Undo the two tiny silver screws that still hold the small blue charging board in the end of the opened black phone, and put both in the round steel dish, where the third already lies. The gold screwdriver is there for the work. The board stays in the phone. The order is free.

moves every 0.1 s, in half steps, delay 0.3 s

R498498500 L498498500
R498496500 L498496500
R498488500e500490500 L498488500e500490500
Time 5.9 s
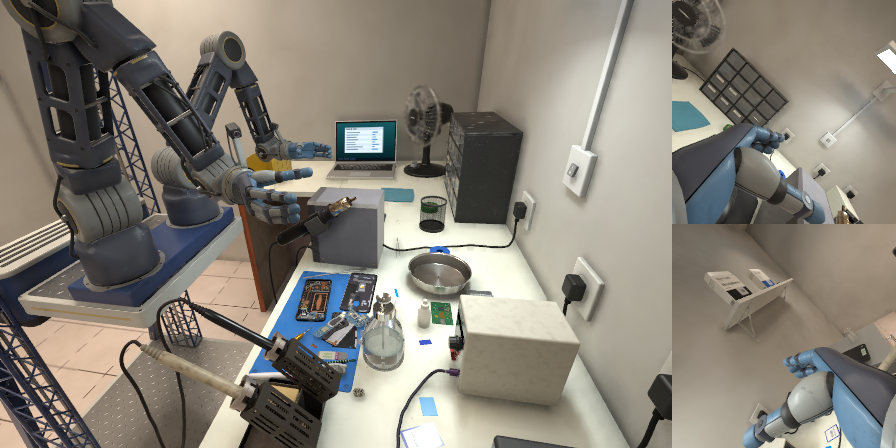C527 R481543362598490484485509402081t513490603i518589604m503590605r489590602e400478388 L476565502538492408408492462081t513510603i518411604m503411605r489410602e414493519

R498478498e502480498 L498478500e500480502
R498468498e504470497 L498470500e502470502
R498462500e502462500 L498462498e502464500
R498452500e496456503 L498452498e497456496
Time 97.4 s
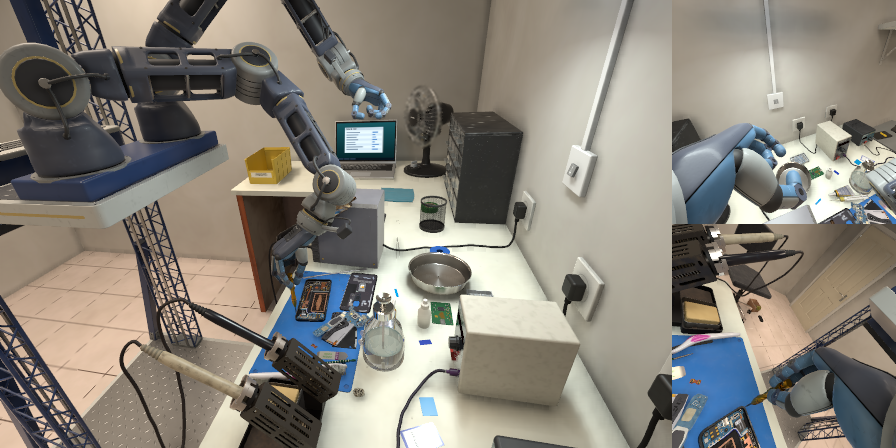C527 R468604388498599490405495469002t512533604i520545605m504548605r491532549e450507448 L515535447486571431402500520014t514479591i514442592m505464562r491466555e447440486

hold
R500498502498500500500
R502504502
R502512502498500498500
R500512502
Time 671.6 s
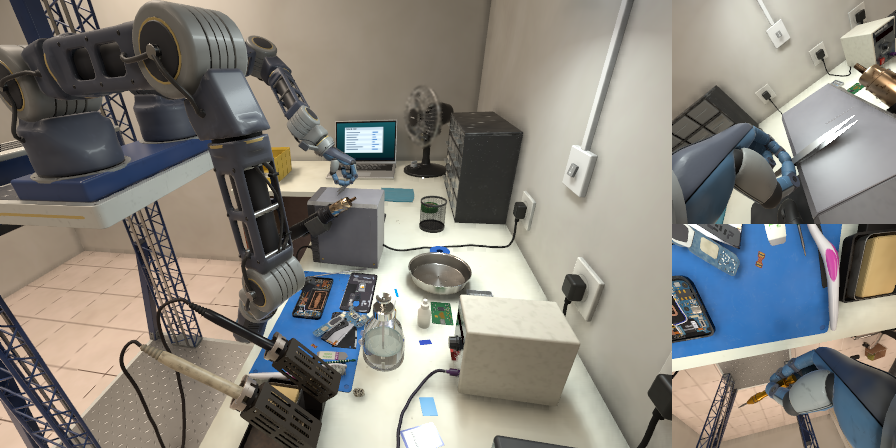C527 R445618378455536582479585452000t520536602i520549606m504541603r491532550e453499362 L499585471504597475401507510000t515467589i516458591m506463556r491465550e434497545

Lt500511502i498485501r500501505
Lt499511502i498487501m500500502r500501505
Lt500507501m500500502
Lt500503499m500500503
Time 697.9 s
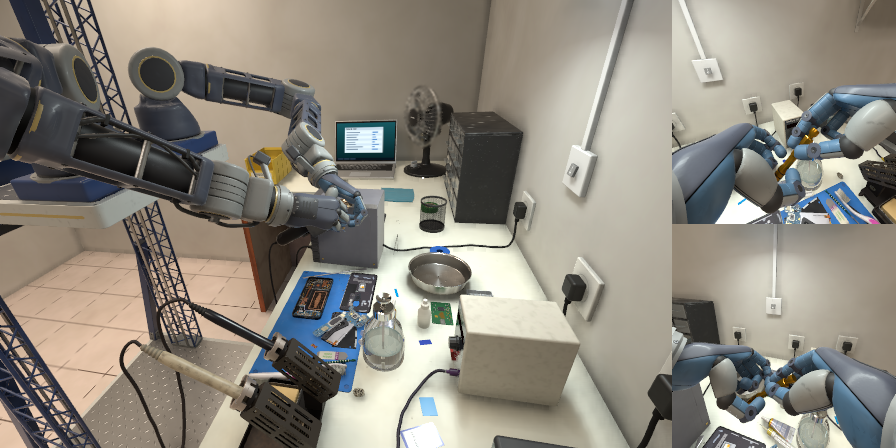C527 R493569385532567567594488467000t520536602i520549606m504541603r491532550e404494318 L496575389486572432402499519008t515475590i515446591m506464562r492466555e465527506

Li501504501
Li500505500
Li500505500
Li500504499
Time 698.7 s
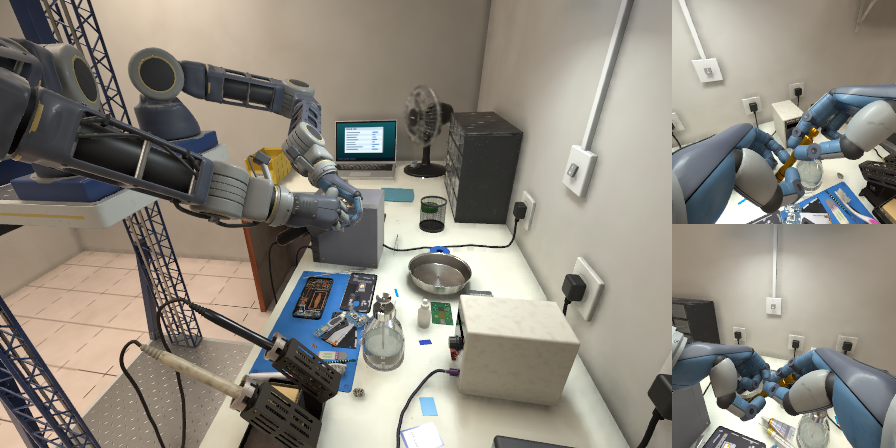C527 R493569385532567567594488467000t520536602i520549606m504541603r491532550e404494318 L496575389486572432402499519004t515476591i516455592m506464562r492466555e465527506

Lt501492497i501508496m500500497
Lm500500497r500500498
Lr500500498
Lm500500497r500500498
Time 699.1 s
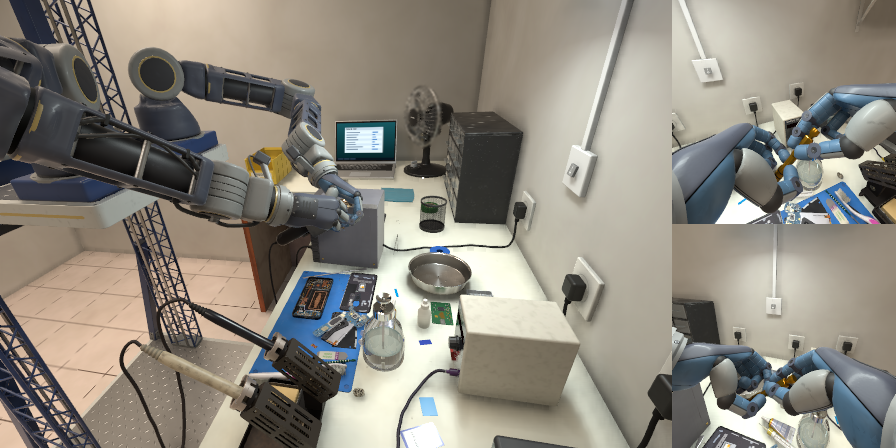C527 R493569385532567567594488467000t520536602i520549606m504541603r491532550e404494318 L496576389486572432402499519001t515473589i516455591m506464559r492466553e465527506

Rt497503499i499494498
Rt499501500i500498500 Lm500500497r500499498
Rt500499500i500501500m500501500
Rt500497500i500503500m500504500
Rt499495500i500505499m500506500 Lm500499499r500499498
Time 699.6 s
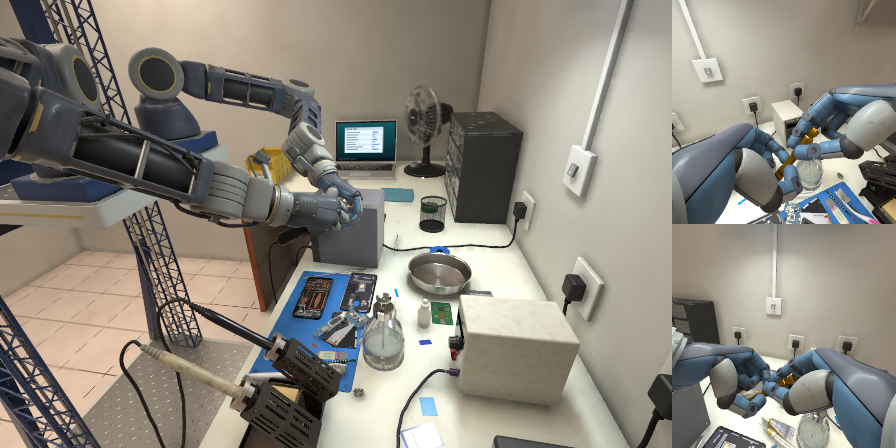C527 R493569385532567567594488467000t520536602i520549606m504541603r491532550e404494318 L496575389486572432402499519001t515473590i516456591m506464555r492466550e465527506

Rt495485502i500510499m500516501r500501503
Rt493482502i500510499m501520502r500501504
Rt494489502i499506500m501517502
Rt496496501i499501500m501506501r500501503
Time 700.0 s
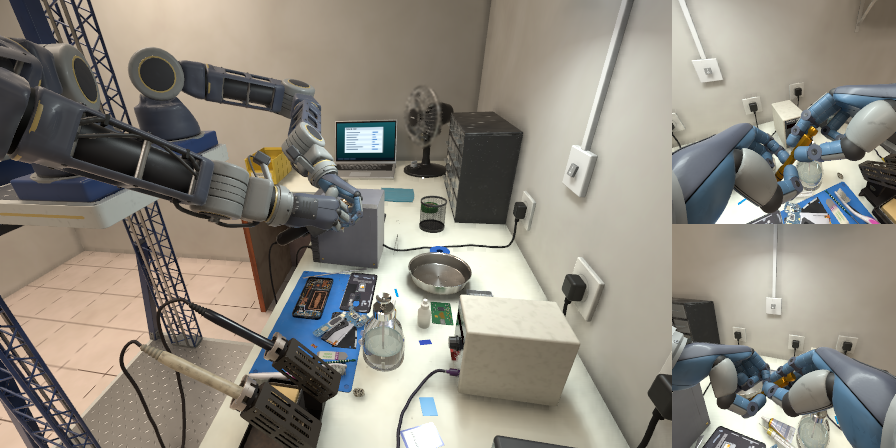C527 R493569385532567567594488467001t520533602i521552606m504543603r491532550e404494318 L496575389486572432402499519001t515473590i516456591m506464553r492465548e465527506

Rm500499501r500501502
Ri500498500
Rm500498500r500500501
hold
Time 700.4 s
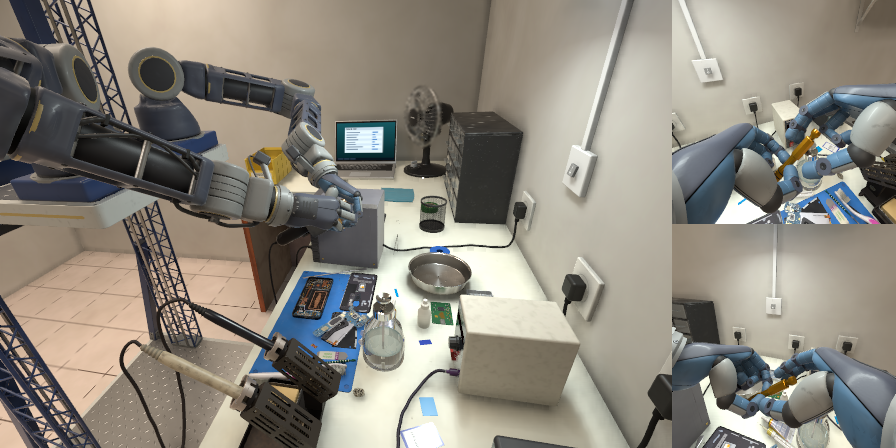C527 R493569385532567567594488467029t513519604i520560605m505562605r491533554e404494318 L496575389486572432402499519001t515473590i516456591m506463553r491464547e465527506

hold
R496486488
R492474473
R484460458
R476448445
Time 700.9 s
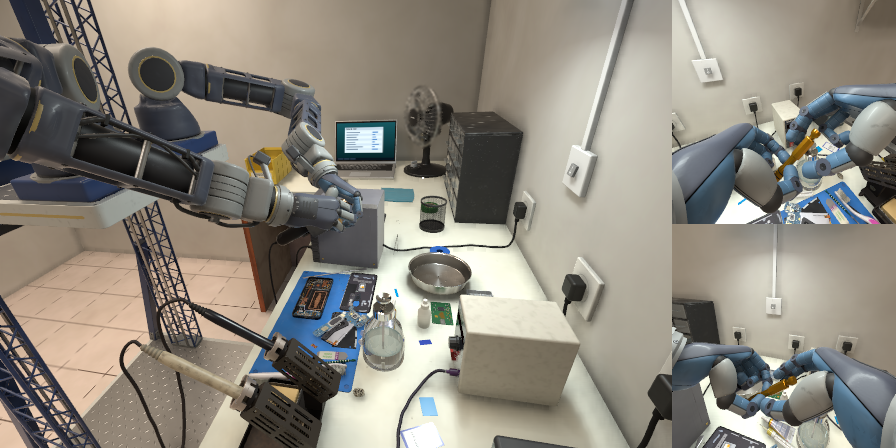C527 R493569385532567567594488467026t513520604i520559605m505559605r491534555e404494318 L496575389486572432402499519001t515473590i516456591m506463553r491464547e465527506

R462438433
R451432426 L496500501
R440430424 L489506495505506495500
R433432427 L478516487511512492500
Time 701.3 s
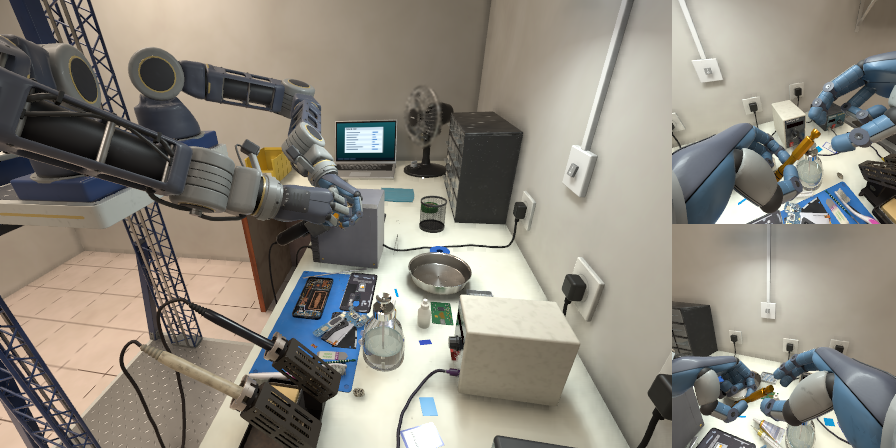C527 R490561376532567567594488467026t513520604i520559605m505559605r491533555e394489316 L496575389486572432402499519001t515473590i516456591m506463553r491464547e465527506

R427436432 L467528479519518489500
R424438434 L458538474526524486500
R420440435 L451548469532530481500
R416442437 L446556465533532479500e527478421
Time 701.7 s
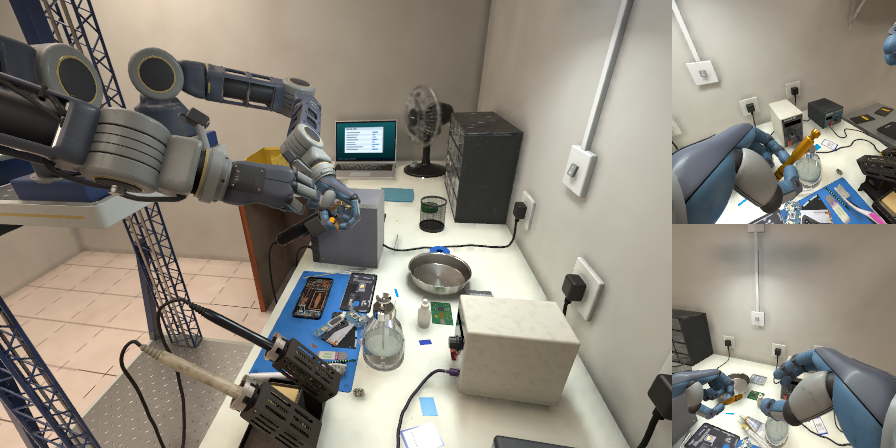C527 R476545358532567566594488467026t513520604i520559605m505559605r491533555e363482315 L492578387485577437403502525001t515473590i516456591m506463553r491464547e467525502

R413446442 L444564464535534479500e524486412
R413448444 L444570464536534481500e519492404
R420454451 L445578466534532481500e512502399
R432460461 L449584467530528482500e502518403
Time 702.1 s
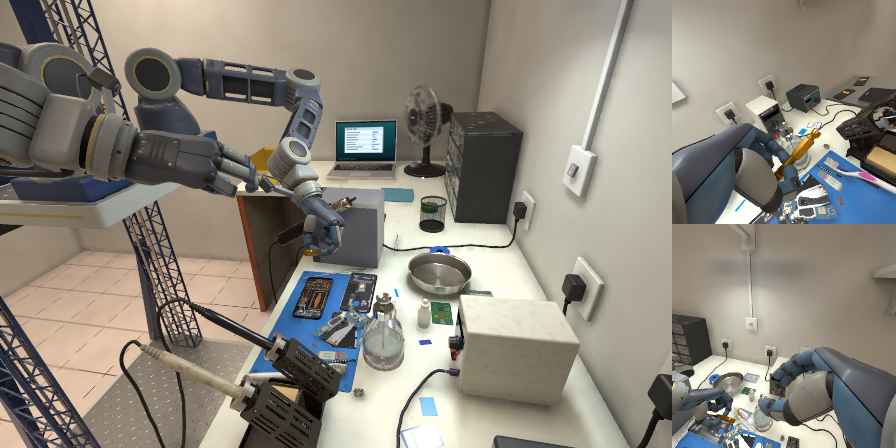C527 R459532344532567566594487467026t513520604i520559605m505559605r491533555e339482321 L482590380485591461412506547001t515473590i516456591m506463553r491464547e473520486

R447470471 L456588472526524484500e495528412
R463480481 L465586481521520489500e487540427
R478488491 L478578487513512492500
L487564492507506495500
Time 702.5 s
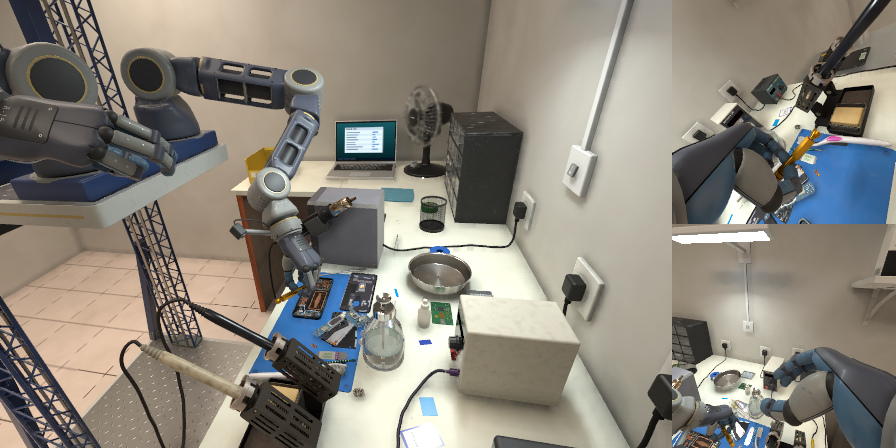C527 R443523333532567566594487467026t513520604i520559605m505559605r491533555e324483328 L471609374492599487426503567001t515473590i516456591m506463553r491464547e474524465

L492550497504504497500
L496534499
L496516503
L498502502
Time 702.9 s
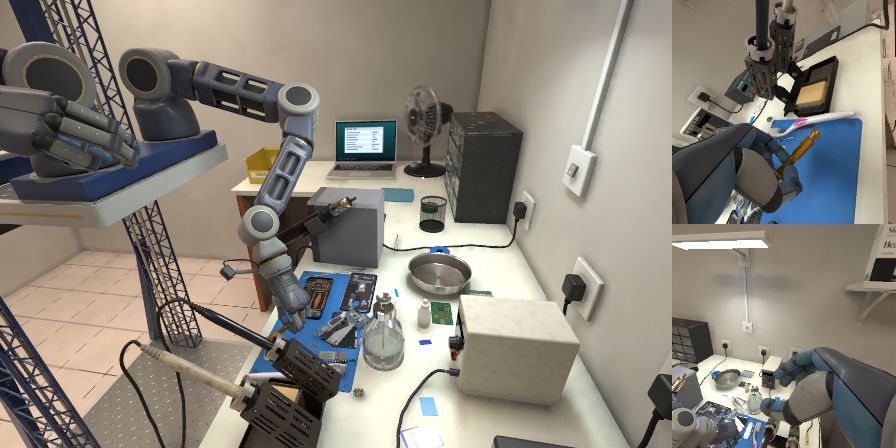C527 R439521331532567567594488467026t513520604i520559605m505559605r491533555e322484330 L467624371497600496432500573001t515473590i516456591m506463553r491464547e472530457

hold
L498498500
hold
L498506500
